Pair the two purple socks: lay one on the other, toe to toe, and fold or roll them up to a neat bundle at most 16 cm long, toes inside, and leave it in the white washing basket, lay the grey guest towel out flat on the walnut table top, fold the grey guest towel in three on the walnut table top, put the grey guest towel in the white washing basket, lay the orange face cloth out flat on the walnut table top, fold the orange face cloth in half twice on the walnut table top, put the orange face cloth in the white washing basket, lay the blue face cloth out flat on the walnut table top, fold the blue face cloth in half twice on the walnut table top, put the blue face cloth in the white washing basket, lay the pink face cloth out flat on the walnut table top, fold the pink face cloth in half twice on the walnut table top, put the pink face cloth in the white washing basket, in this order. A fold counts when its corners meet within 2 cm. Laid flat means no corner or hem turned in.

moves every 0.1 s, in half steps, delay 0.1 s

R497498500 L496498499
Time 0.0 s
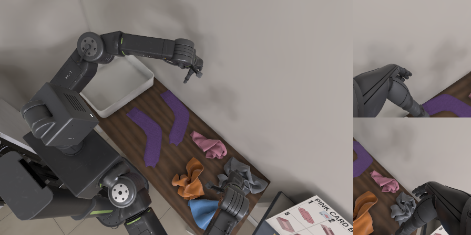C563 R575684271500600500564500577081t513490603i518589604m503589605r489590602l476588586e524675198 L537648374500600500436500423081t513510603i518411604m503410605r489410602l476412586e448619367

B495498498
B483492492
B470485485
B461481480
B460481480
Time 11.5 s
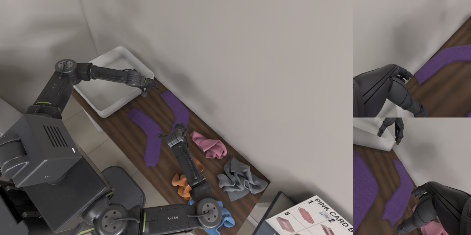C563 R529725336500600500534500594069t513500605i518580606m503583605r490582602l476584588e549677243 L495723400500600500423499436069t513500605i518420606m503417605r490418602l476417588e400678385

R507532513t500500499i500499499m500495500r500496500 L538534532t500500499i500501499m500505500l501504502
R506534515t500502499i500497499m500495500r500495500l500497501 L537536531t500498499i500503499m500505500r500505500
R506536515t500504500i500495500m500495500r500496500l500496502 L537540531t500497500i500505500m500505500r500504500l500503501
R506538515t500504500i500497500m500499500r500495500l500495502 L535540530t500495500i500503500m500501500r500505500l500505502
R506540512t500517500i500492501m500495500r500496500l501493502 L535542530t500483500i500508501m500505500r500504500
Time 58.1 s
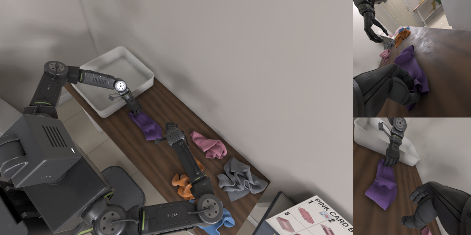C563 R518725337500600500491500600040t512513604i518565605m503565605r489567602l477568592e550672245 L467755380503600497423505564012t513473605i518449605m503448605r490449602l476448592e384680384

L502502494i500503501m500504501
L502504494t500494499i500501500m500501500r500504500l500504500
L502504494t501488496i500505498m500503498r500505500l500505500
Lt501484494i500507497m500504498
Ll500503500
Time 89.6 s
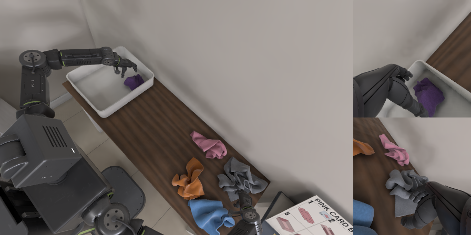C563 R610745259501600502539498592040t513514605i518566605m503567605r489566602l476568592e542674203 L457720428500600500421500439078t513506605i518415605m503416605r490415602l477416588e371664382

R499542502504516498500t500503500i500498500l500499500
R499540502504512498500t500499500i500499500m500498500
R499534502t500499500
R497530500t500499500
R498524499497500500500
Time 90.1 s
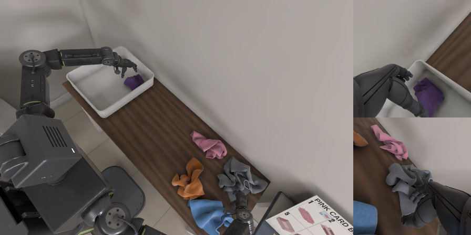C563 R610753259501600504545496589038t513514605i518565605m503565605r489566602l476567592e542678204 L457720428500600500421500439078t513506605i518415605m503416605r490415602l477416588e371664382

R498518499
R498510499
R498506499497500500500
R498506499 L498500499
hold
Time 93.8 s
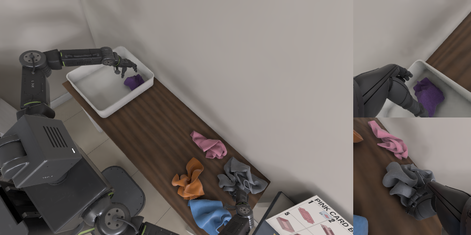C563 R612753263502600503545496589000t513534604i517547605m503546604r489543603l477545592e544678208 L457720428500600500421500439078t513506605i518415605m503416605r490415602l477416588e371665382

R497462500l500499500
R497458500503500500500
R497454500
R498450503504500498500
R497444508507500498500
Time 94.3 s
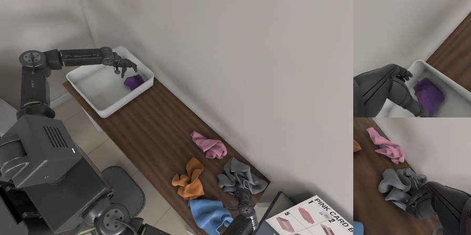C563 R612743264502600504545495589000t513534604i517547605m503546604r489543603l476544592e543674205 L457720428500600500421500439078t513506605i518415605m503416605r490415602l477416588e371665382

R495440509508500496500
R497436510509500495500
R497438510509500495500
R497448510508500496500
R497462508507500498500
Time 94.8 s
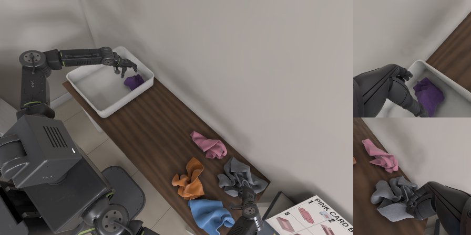C563 R612730266506599511545488589000t513534604i517547605m503546604r489543603l476544592e541671200 L457720428500600500421500439078t513506605i518415605m503416605r490415602l477416588e371665382

R498478503
hold
hold
hold
hold
hold
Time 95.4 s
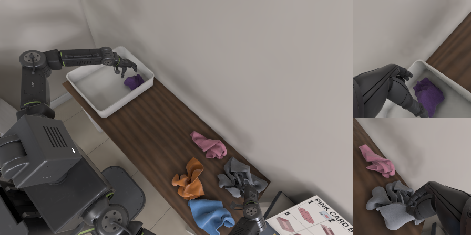C563 R612728267506599512545486588000t513534604i517547605m503546604r489543603l476544592e541670200 L457720428500600500421500439078t513506605i518415605m503416605r490415602l477416588e371665382

R499490502503500500500
R499480504505500496500
R500460510509500495500
R500444513513500493500
R501432518517500491500
R500426520520500490500
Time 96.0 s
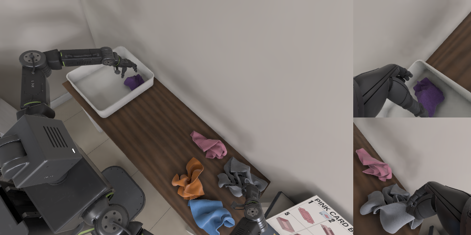C563 R613719270510597520544478587000t513534604i517547605m503546604r489543603l476544592e540669198 L457720428500600500421500439078t513506605i518415605m503416605r490415602l477416588e371665382

R501424518521500489500
R499422517523500490500
R498422516523500490500
R498422516523500490500
R497420513523500487500
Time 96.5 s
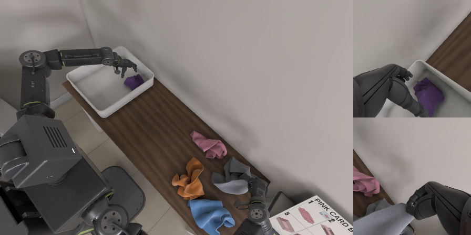C563 R613704274517592534542462582000t513535603i518547605m503546604r489543603l476544592e538668194 L457720428500600500421500439078t513506605i518415605m503416605r490415602l477416588e371665382

R496420515523500487500
R497418513524500488500
R496418512524498488500
R496416512525498487500
R496414512525498487500
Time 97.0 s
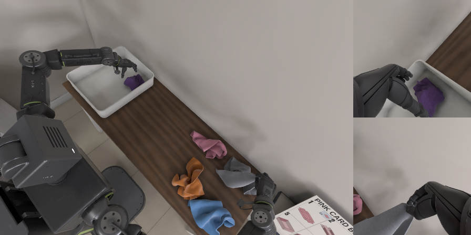C563 R613686277525583550537444574000t513535603i518548605m503546604r489543603l476544592e537666192 L457720428500600500421500439078t513506605i518415605m503416605r490415602l477416588e371665382

R494416511527498488500
R493416510527496488500
R493416510525496487500
R491418508524496488500
R491418508523498490500
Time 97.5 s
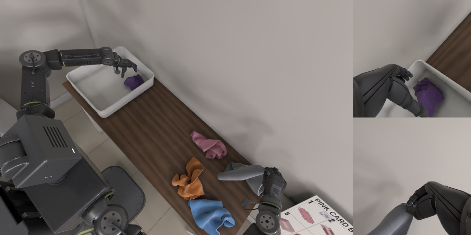C563 R613667280531569565530428562000t513535603i518548605m503546604r489543603l476544592e536665192 L457720428500600500421500439078t513506605i518415605m503416605r490415602l477416588e371665382

R488420509523498490500
R487424507521496489500
R485426506520496490500e502492507
R485426506520494490500e504490508
R484426508519494492500e504492511
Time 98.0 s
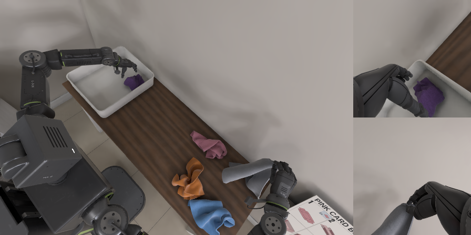C563 R610648283534554577521416549000t513536603i518548605m503546604r489543603l476544592e537664192 L457720428500600500421500439078t513506605i518415605m503416605r490415602l477416588e371664382

R481428508519494492500e506494512
R481430508518494493500e506496512
R481432505518494493500e507494510
R481438505515494494500
R482450504512494494500
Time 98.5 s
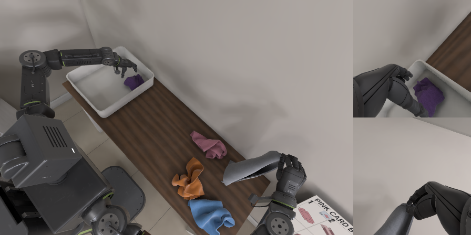C563 R607633285533541585515409539000t513536603i518548605m503546604r489543603l476544592e538663194 L457720428500600500421500439078t513506605i518415605m503416605r490415602l477416588e371665382

R486464502510496497500
R492480501
hold
hold
hold
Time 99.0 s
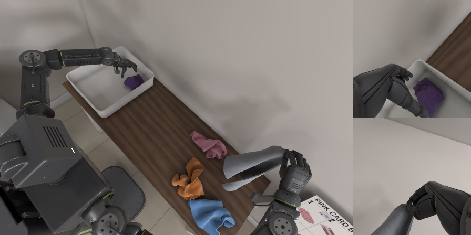C563 R605628285532538587513407535000t513536603i518548605m503547605r489543603l476544592e538662195 L457720428500600500421500439078t513506605i518415605m503416605r490415602l477416588e371665382

hold
hold
hold
hold
hold
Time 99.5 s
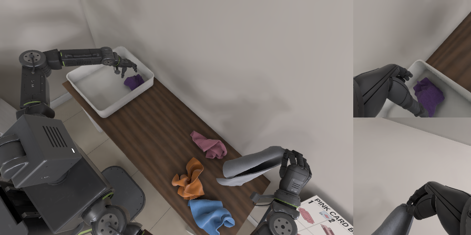C563 R605628285532538587513407535000t513536603i518548605m503547605r489543603l476544592e538662195 L457720428500600500421500439078t513506605i518415605m503416605r490415602l477416588e371665382

hold
hold
hold
hold
hold
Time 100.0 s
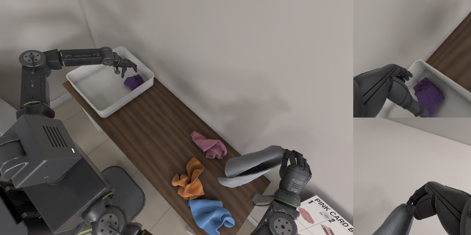C563 R605628285532538587513407535000t513536603i518548605m503547605r489543603l476544592e538662195 L457720428500600500421500439078t513506605i518415605m503416605r490415602l477416588e371665382

hold
hold
hold
hold
hold
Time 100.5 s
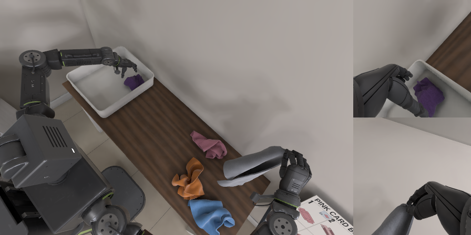C563 R605628285532538587513407535000t513536603i518548605m503547605r489543603l476544592e538662195 L457720428500600500421500439078t513506605i518415605m503416605r490415602l477416588e371665382

hold
hold
hold
hold
hold
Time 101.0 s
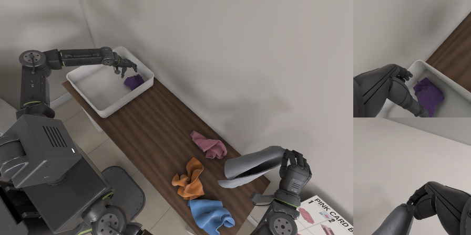C563 R605628285532538587513407535000t513536603i518548605m503547605r489543603l476544592e538662195 L457720428500600500421500439078t513506605i518415605m503416605r490415602l477416588e371665382

hold
hold
hold
hold
hold
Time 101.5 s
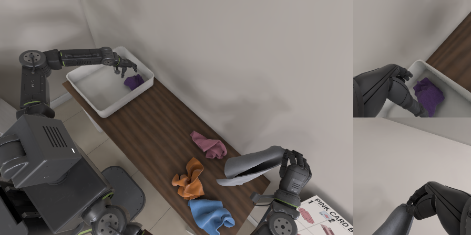C563 R605628285532538587513407535000t513536603i518548605m503547605r489543603l476544592e538662195 L457720428500600500421500439078t513506605i518415605m503416605r490415602l477416588e371665382

hold
hold
hold
hold
hold
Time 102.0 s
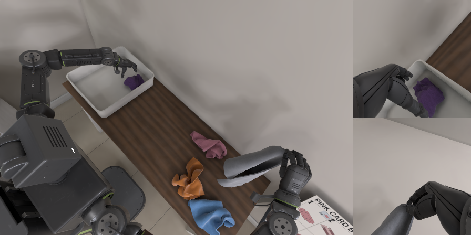C563 R605628285532538587513407535000t513536603i518548605m503547605r489543603l476544592e538662195 L457720428500600500421500439078t513506605i518415605m503416605r490415602l477416588e371665382

hold
hold
hold
hold
hold
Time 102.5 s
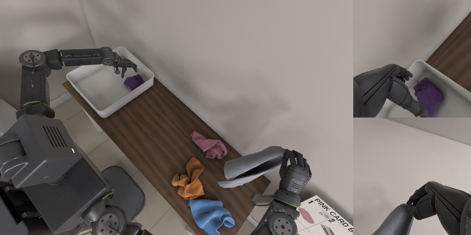C563 R605628285532538587513407535000t513536603i518548605m503547605r489543603l476544592e538662195 L457720428500600500421500439078t513506605i518415605m503416605r490415602l477416588e371665382

hold
hold
hold
hold
hold
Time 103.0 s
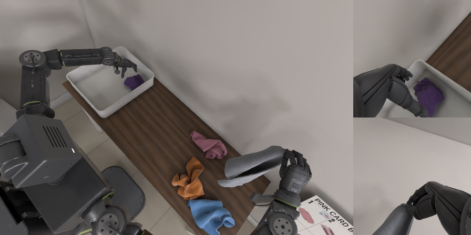C563 R605628285532538587513407535000t513536603i518548605m503547605r489543603l476544592e538662195 L457720428500600500421500439078t513506605i518415605m503416605r490415602l477416588e371665382

hold
hold
hold
hold
hold
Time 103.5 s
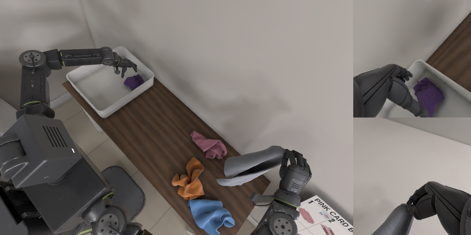C563 R605628285532538587513407535000t513536603i518548605m503547605r489543603l476544592e538662195 L457720428500600500421500439078t513506605i518415605m503416605r490415602l477416588e371665382

hold
hold
hold
hold
hold
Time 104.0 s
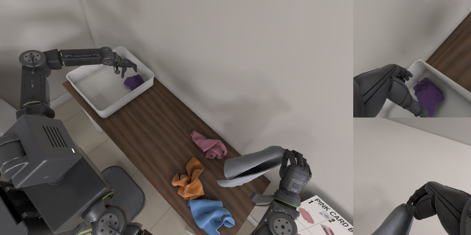C563 R605628285532538587513407535000t513536603i518548605m503547605r489543603l476544592e538662195 L457720428500600500421500439078t513506605i518415605m503416605r490415602l477416588e371665382

hold
hold
hold
hold
hold
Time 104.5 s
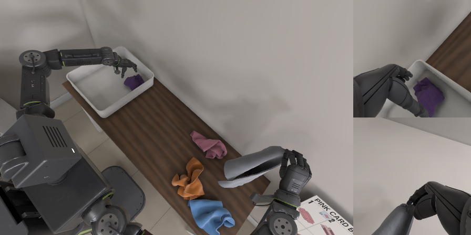C563 R605628285532538587513407535000t513536603i518548605m503547605r489543603l476544592e538662195 L457720428500600500421500439078t513506605i518415605m503416605r490415602l477416588e371665382

hold
hold
hold
hold
hold
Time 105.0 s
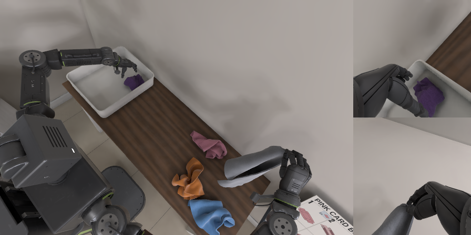C563 R605628285532538587513407535000t513536603i518548605m503547605r489543603l476544592e538662195 L457720428500600500421500439078t513506605i518415605m503416605r490415602l477416588e371665382

hold
hold
hold
hold
hold
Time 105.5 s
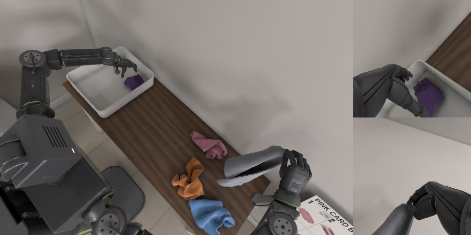C563 R605628285532538587513407535000t513536603i518548605m503547605r489543603l476544592e538662195 L457720428500600500421500439078t513506605i518415605m503416605r490415602l477416588e371665382

hold
R496488499498496499500 L496496495498498499500
R494474501497494500500 L497494490495498496500
R492448504494490501500 L495490484490498493500
R488430509492488504500 L493488477487498490500
R483418512490486503500 L491486473484496488500
R478420516490484503500 L492486471483496487500
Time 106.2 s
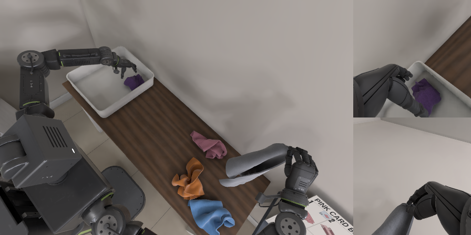C563 R604617287524542587511409540000t513536603i518548605m503546604r489543603l476544592e542658201 L456718424505600493422500437078t513506605i518415605m503416605r490415602l477416588e368665380

R475434519490482503500 L493488470484496485500
R473452522492482501500 L495488471484498485500
R469468524492482501500 L495490471484496485500
R464478528493482500500 L495492471483496487500
R457484533493480500500 L495494471483496487500
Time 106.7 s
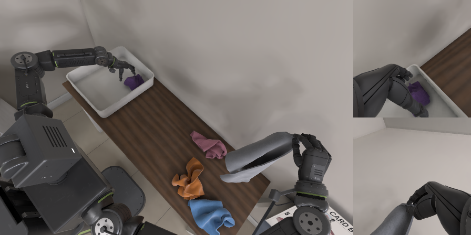C563 R598608291512548587507412548000t513536603i518548605m503546604r489543603l476544592e545652210 L456716418516597482424500435078t513506605i518415605m503416605r490415602l477416588e363665378

R451488538494480501500 L496494472483496487500
R446490544494478501500 L498494473484496485500
R442490546494478501500e503484525 L498496473484496485500
R438490548494478501500e503484525 L498496473484498485500
R434490550496478499500e503486525 L499498472484498485500
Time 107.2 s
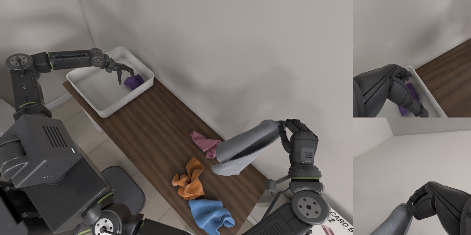C563 R587606301498552585499415552000t513536603i518548605m503546604r489543603l476544592e546649216 L456715411527592471426500433078t513506605i518415605m503416605r490415602l477416588e359667376

R431492553496478499500 L499496472484496485500
R431494553496478499500 L498498473484496485500
R431494553496480499500 L500498474484496485500
R431496553496482499500 L500498474484496485500
R433496552496484499500 L501498476484496485500
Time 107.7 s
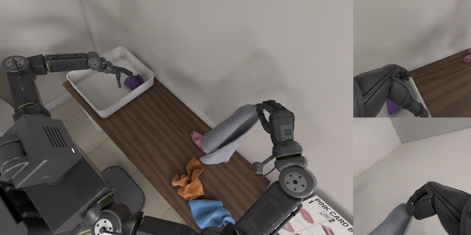C563 R570604314484556581489417555000t513536603i518548605m503546604r489543603l476544592e547647222 L457714405539583460428500430078t513506605i518415605m503416605r490415602l477416588e356667374

R432496549496486499500 L501498476484496485500
R435498546498488499500 L503500477484498485500
R436498547498488499500 L503500477487498485500
R439500544498488499500 L501500478487496485500
R439500544497488500500 L501500478487496485500r500501500
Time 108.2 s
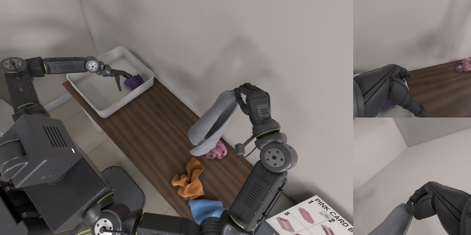C563 R556604325477558578483419556000t513536603i518548605m503546604r489543603l476544592e547646228 L458714400549573452430500429078t513506605i518415605m503416605r490415602l477416588e353668372

R437500542498490499500 L501500478484496485500
R437500542498490499500 L503500477484496485500
R437500542498492499500 L504500478485496483500t500496501i500503501m500501500
R437502542497492500500 L504500478487496485500t500499500i500502500r500501500l500501500
R435502541498492499500e496486528 L503502480487498485500t500497501i500502500
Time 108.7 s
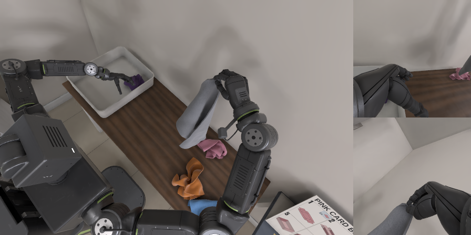C563 R542605335472560575479420556000t513536603i518548605m503546604r489543603l476544592e547644235 L459714395559560446432500426074t513504605i518418606m503416605r490416602l477416588e352669371

R437504540498492499500e495484529 L503502480487498485500t500501499i500500499m500501500
R437504540498492499500e495486529 L503502480487496485500t500499500i500499500r500501500
R437506540e496488532 L505500481487496485500t500494501i500503501m500502500r500502500l500501501
R439504536500496500500e495488529 L507500480487498485500t500501500i500501500m501500500
R444506533500496500500e495492526 L506502482488498486500t500496500i500503500m500501500e501520496
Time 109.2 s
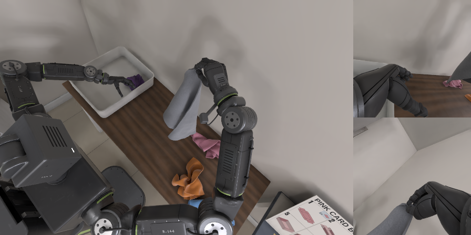C563 R528606345468561573475421556000t513536603i518548605m503546604r489543603l476544592e546641241 L460714391566547442434500425069t513501606i518420606m503418605r490418602l477417589e351670371

R447504530500496500500e494488528 L508500483490498487500t500503499i500499499m500501500l500499500e496534495
R448506528e493490525 L506502482489498489500t500501500i500499500l500501500e496544489
R451504528500498500500e492488524 L503500487489496489500t500503499i500499500e494546485
R460504522 L499500492490496490500t500499500i500502500r500501500e493540487
R472504514 L498500496493496492500t500492501i500505501m500502500
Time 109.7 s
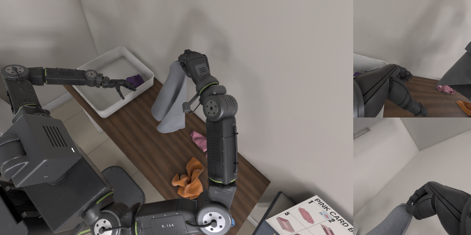C563 R517608352467562571474421556000t513536603i518548605m503546604r489543603l476544592e545638246 L462714388571536440435500424070t513502605i518420606m503419605r490418602l478421590e350678369

L498500496t500486501i500507501m500504500
R496500499 Li500506501
Lt500507499i500496499m500499500
hold
hold
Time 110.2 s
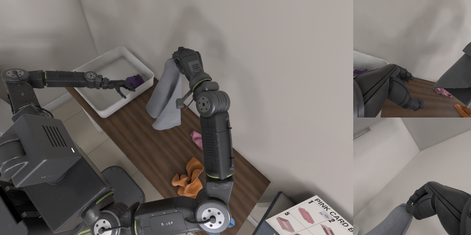C563 R515608353466561571474421556000t513536603i518548605m503546604r489543603l476544592e544638247 L462714388572534440436500423065t513498605i518421606m503420605r490419602l478421590e350680368

hold
hold
R500498493 L501498496
hold
R500498493 L499498494
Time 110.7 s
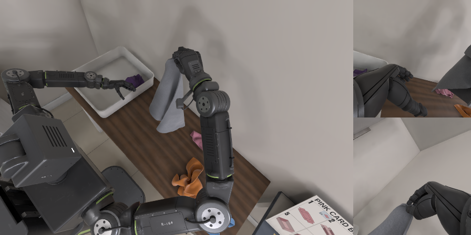C563 R515608353466561571474421556000t513536603i518548605m503546604r489543603l476544592e544638246 L462714388572534440436500423070t513502605i518420605m503420605r490419602l477421590e350680368

hold
hold
hold
hold
hold
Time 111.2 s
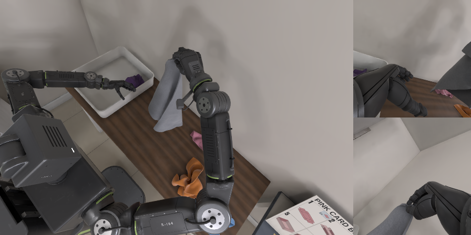C563 R515608353466561571474421556000t513536603i518548605m503546604r489543603l476544592e545638246 L462714387572534440436500423070t513502605i518420605m503420605r490419602l477420590e350679368

hold
hold
hold
hold
hold
